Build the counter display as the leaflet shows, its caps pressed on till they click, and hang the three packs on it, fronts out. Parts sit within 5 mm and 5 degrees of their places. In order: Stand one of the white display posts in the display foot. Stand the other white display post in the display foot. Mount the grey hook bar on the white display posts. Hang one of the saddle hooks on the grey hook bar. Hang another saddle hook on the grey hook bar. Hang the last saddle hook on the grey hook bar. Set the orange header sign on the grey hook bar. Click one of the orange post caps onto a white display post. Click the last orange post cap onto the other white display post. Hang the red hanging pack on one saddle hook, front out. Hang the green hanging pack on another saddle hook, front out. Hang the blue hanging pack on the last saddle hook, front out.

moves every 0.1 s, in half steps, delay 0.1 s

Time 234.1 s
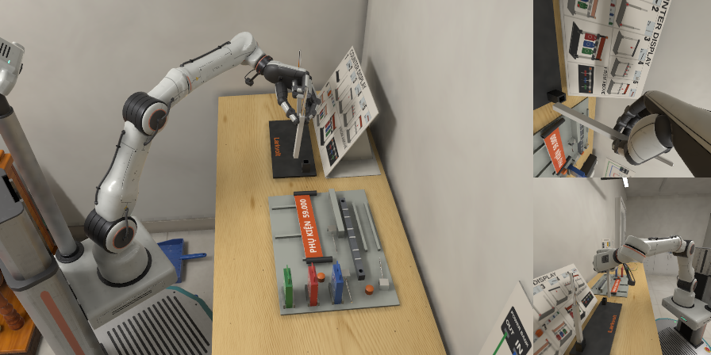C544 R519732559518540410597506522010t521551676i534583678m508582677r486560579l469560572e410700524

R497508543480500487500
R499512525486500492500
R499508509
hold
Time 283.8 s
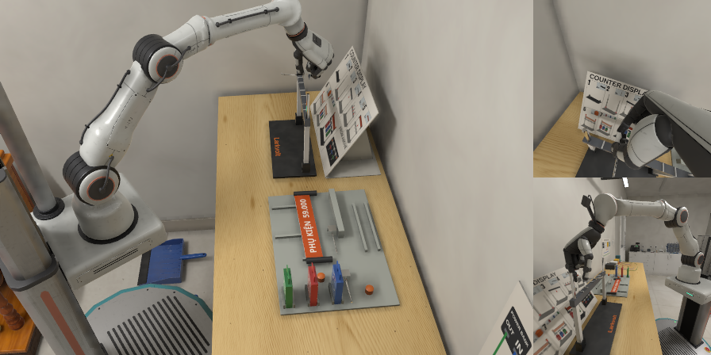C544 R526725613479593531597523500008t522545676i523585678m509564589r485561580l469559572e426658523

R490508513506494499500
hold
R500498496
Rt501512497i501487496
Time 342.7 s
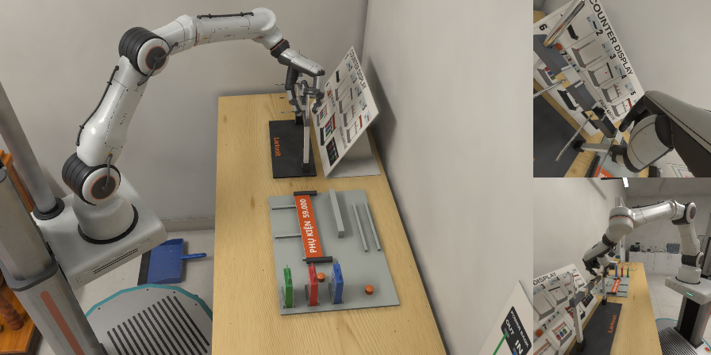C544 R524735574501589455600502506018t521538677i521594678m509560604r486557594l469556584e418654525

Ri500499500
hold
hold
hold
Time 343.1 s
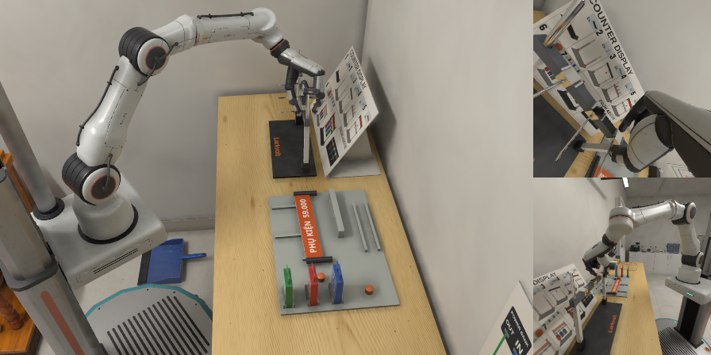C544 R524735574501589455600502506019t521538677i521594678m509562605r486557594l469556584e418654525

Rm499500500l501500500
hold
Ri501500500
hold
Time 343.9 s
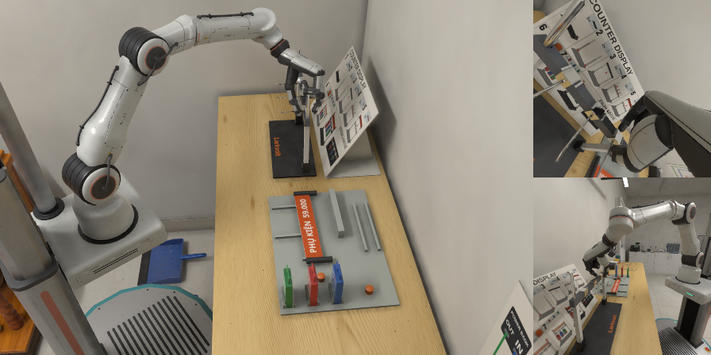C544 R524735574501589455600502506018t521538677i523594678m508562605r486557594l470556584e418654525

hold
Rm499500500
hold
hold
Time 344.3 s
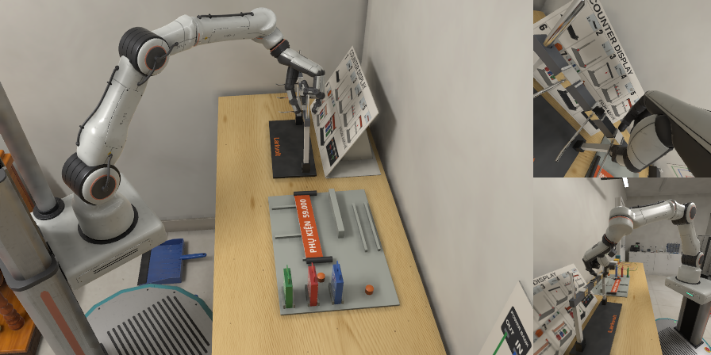C544 R524735574501589455600502506018t521538677i523594678m508562605r486557594l470556584e418654525

Rm499500500
hold
Ri501500500m499500500
Rm499500500
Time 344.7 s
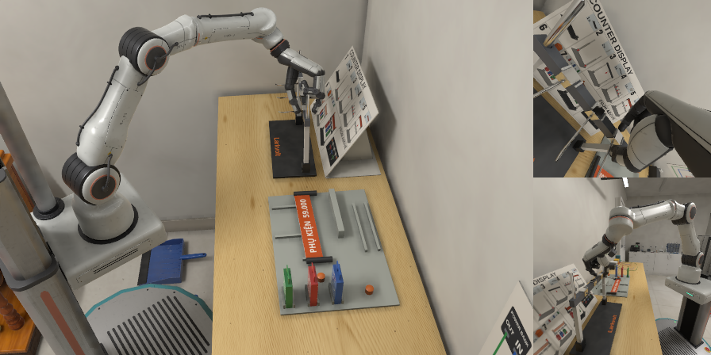C544 R524735574501589455600502506018t521538677i523594678m507562605r486557594l470556584e418654525

Ri501500500m499500500
Ri501500500m499500500
Rm499500500
Rm499500500
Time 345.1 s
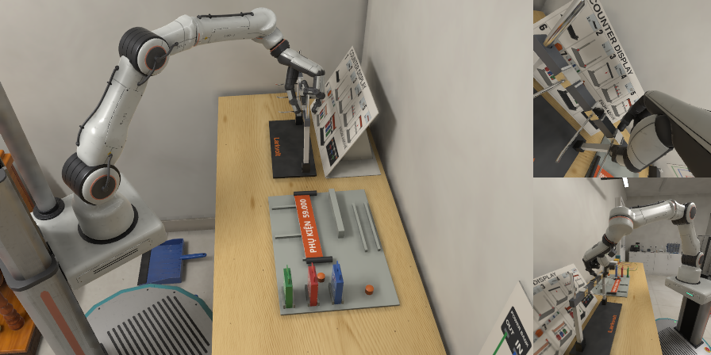C544 R524735574501589455600502506018t521538677i525593678m506562605r486557594l470556584e418654525

Rm499500500
Rm499500500
Rm499500500
Rm499500500
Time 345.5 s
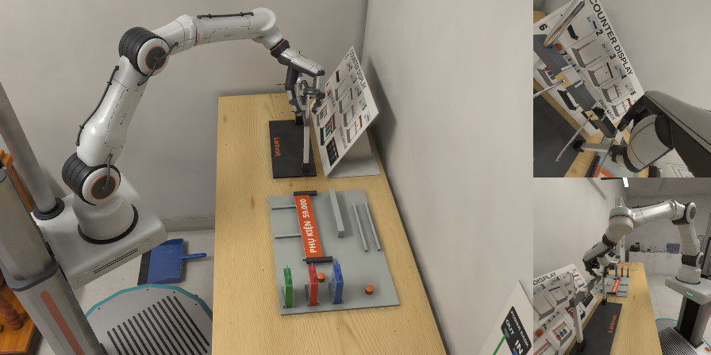C544 R524735574501589455600502506018t521538677i526593678m505562605r486557594l470556584e418654525

Ri500501500m498500500
hold
Ri501500500
Rm498500500
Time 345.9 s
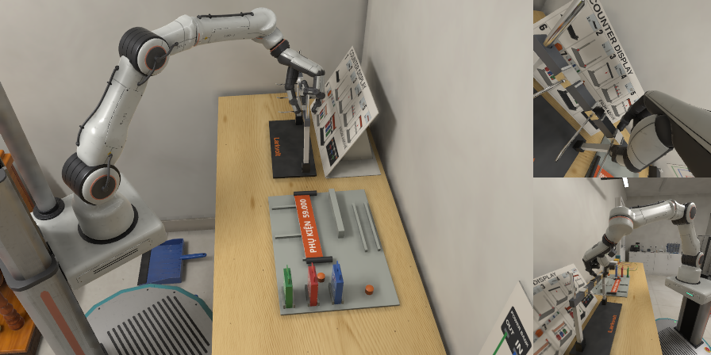C544 R524735574501589455600502506018t521538677i527593678m504562605r486557594l470556584e418654525

hold
Ri500501500
Ri500501500m498500500
Ri500501500
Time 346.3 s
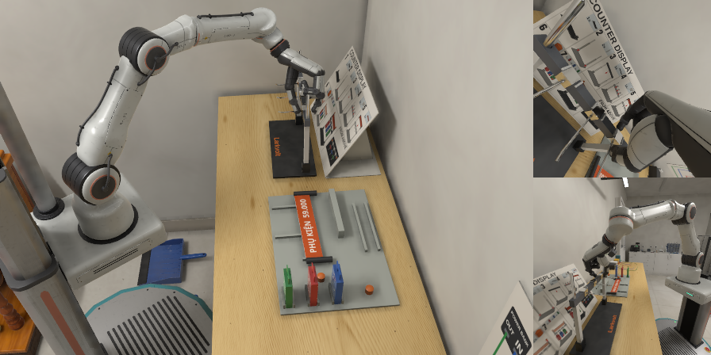C544 R524735574501589455600502506018t521538677i529593678m502562605r486557594l470556584e418654525

Rm498500500
Ri500501500
Ri500501500
Ri499500500
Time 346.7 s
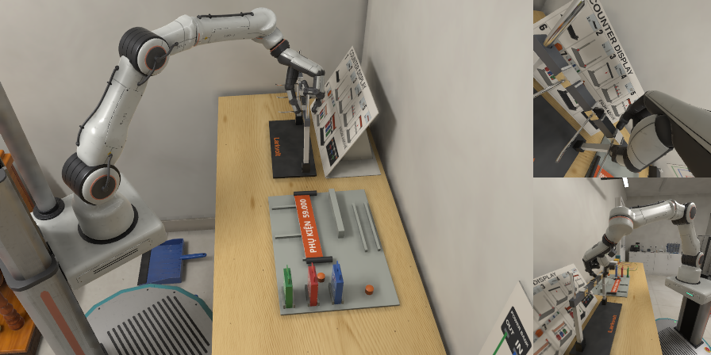C544 R524735574501589455600502506019t521538677i530594678m501562605r486557594l470556584e418654525

Ri499499500
hold
hold
hold
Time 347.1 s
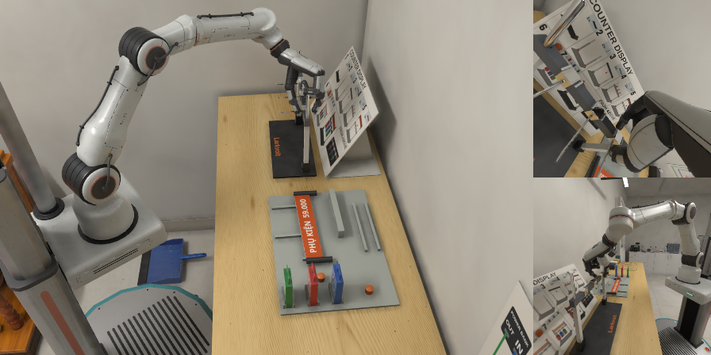C544 R524735574501589455600502506018t521538677i530594678m501562605r486557594l470556584e418654525

Rr499500500
hold
hold
hold
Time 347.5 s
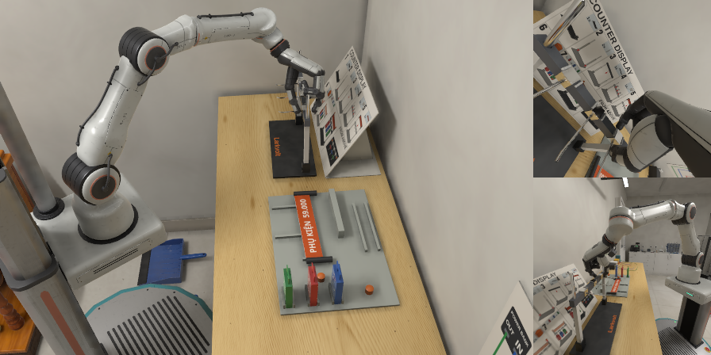C544 R524735574501589455600502506018t521538677i530594678m501561605r485557594l470556585e418654525

hold
hold
hold
hold
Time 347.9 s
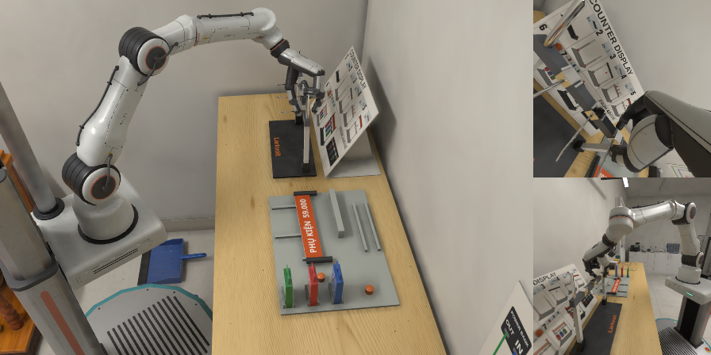C544 R524735574501589455600502506018t521538677i530594678m501561605r485557594l470556585e418654525

hold
hold
hold
hold
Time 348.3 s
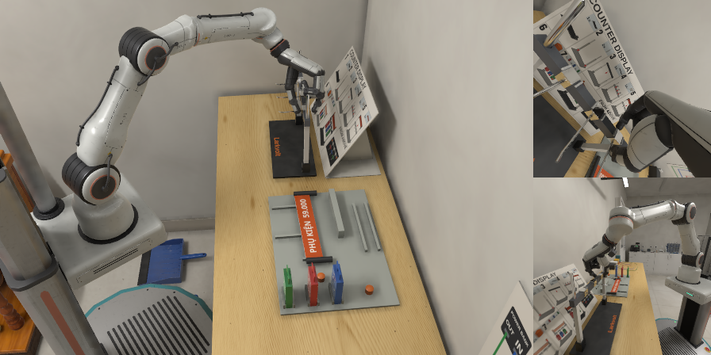C544 R524735574501589455600502506018t521538677i530594678m501561605r485557594l470556585e418654525

hold
hold
hold
hold
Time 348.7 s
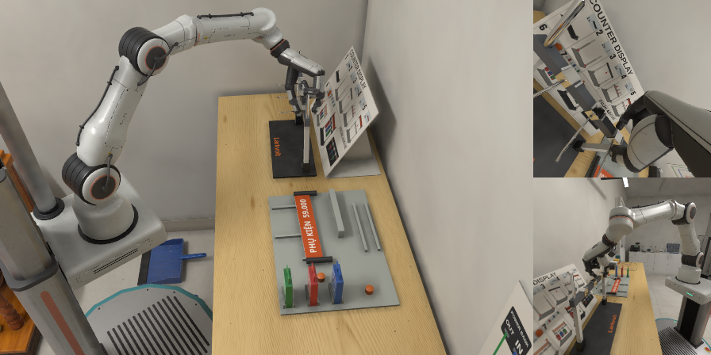C544 R524735574501589455600502506018t521538677i530594678m501561605r485557594l470556585e418654525

hold
hold
hold
hold
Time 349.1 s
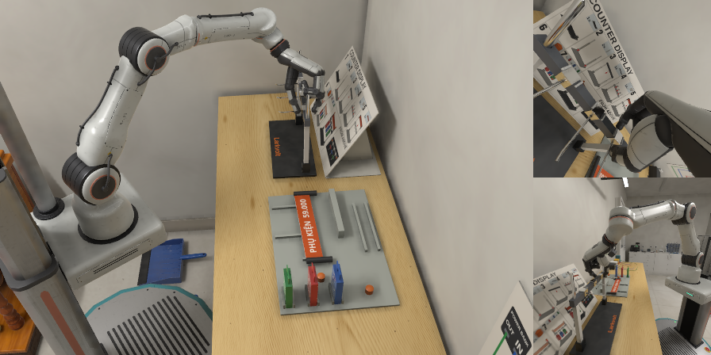C544 R524735574501589455600502506018t521538677i530594678m501561605r485557594l470556585e418654525

hold
hold
hold
hold
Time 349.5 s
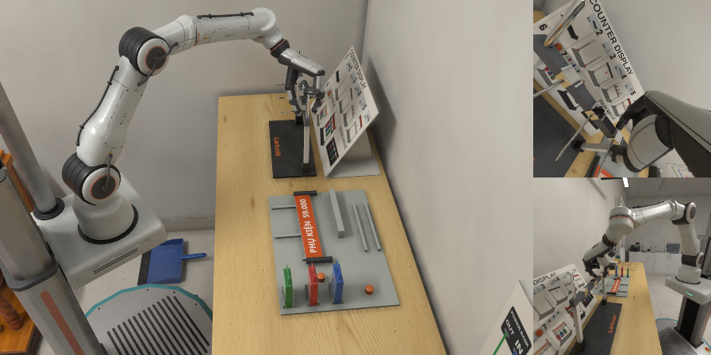C544 R524735574501589455600502506018t521538677i530594678m501561605r485557594l470556585e418654525

hold
hold
hold
hold
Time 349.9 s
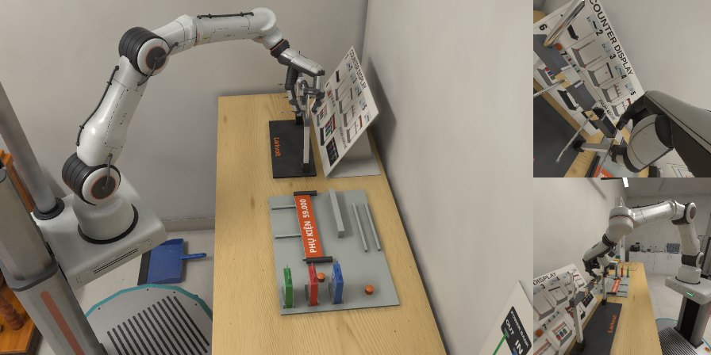C544 R524735574501589455600502506018t521538677i530594678m501561605r485557594l470556585e418654525

hold
hold
hold
hold
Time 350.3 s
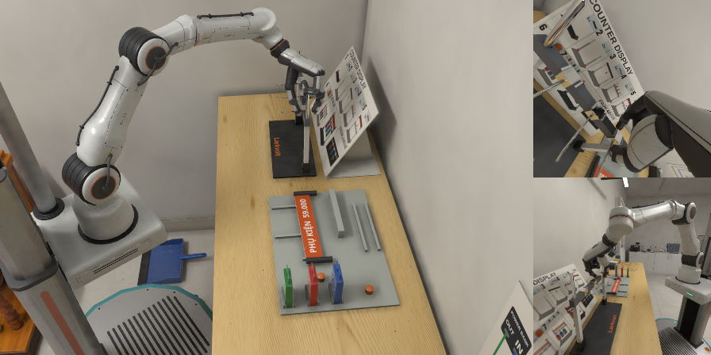C544 R524735574501589455600502506018t521538677i530594678m501561605r485557594l470556585e418654525

hold
hold
hold
hold
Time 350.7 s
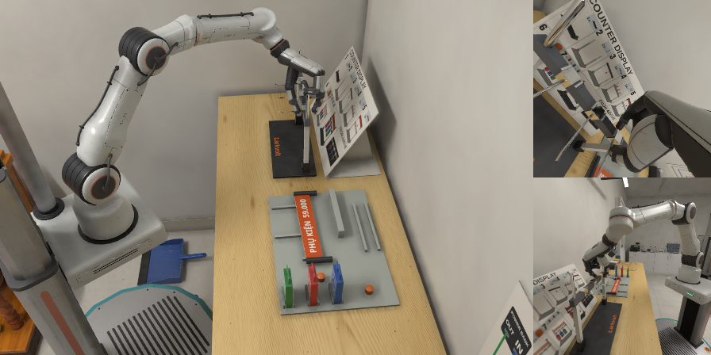C544 R524735574501589455600502506018t521538677i530594678m501561605r485557594l470556585e418654525

hold
hold
hold
hold
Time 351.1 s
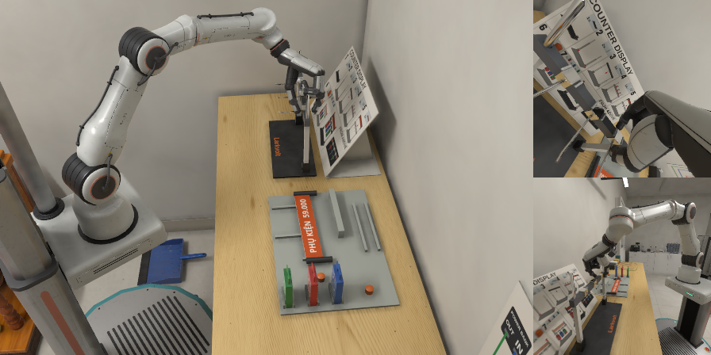C544 R524735574501589455600502506018t521538677i530594678m501561605r485557594l470556585e418654525

hold
hold
Rr499500500
hold
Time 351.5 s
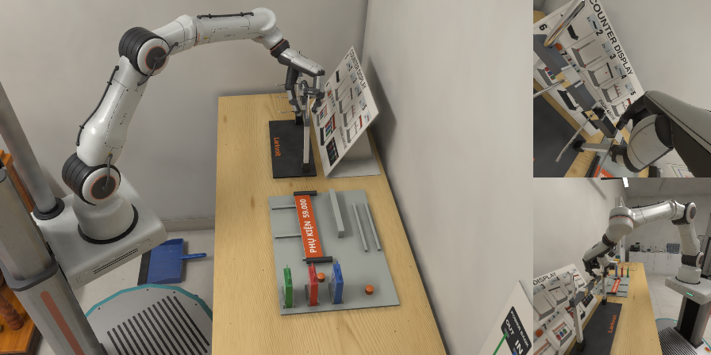C544 R524735574501589455600502506018t521538677i530594678m501561605r485557594l470556585e418654525

hold
hold
hold
hold
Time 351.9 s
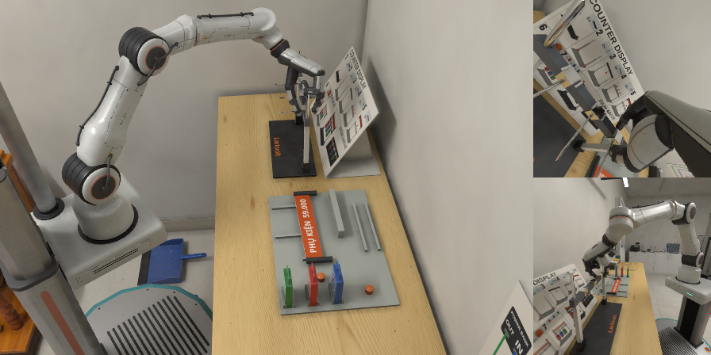C544 R524735574501589455600502506018t521538677i530594678m501561605r484557594l469556585e418654525

hold
hold
hold
hold
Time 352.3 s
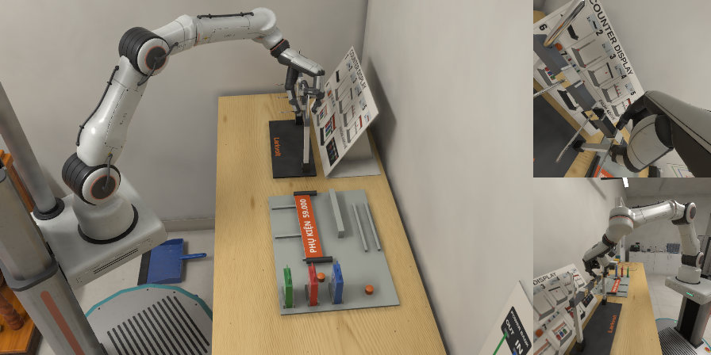C544 R524735574501589455600502506018t521538677i530594678m501561605r484557594l469556585e418654525

hold
hold
hold
hold
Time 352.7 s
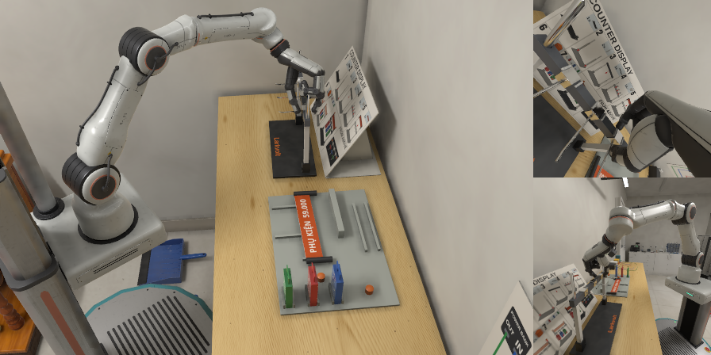C544 R524735574501589455600502506018t521538677i530594678m501561605r484557594l469556585e418654525

hold
hold
hold
Rr501500500
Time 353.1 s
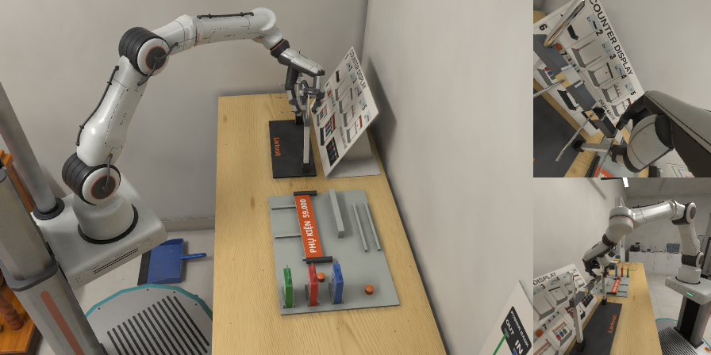C544 R524735574501589455600502506018t521538677i530594678m501561605r484557594l469556585e418654525

hold
hold
hold
hold
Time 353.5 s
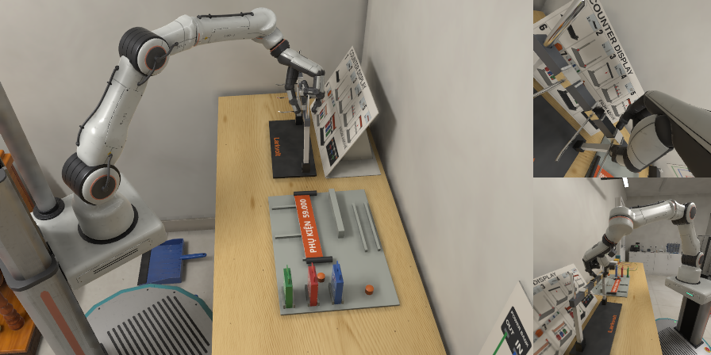C544 R524735574501589455600502506018t521538677i530594678m501561605r485557594l470556585e418654525

hold
hold
hold
hold
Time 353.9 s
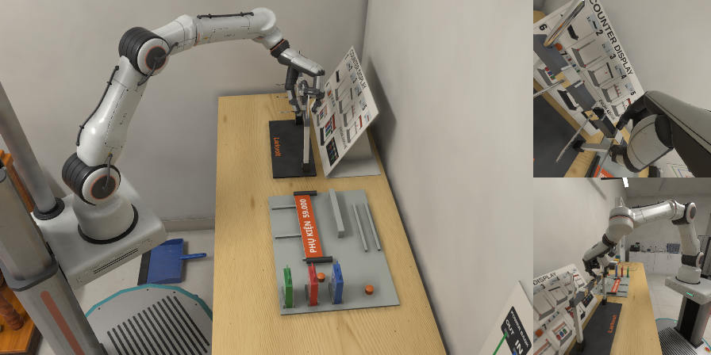C544 R524735574501589455600502506018t521538677i530594678m501561605r485557594l470556585e418654525

hold
hold
hold
hold
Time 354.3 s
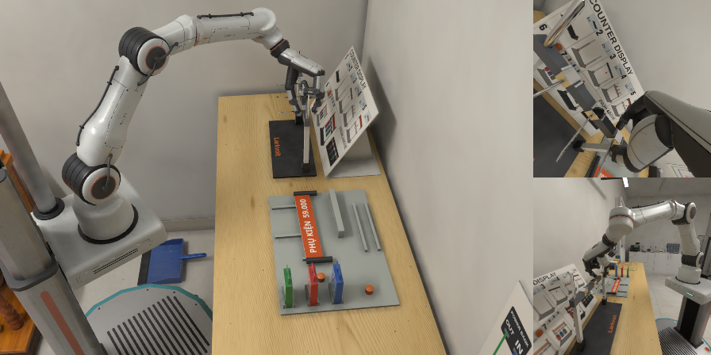C544 R524735574501589455600502506018t521538677i530594678m501561605r485557594l470556585e418654525

hold
hold
hold
hold
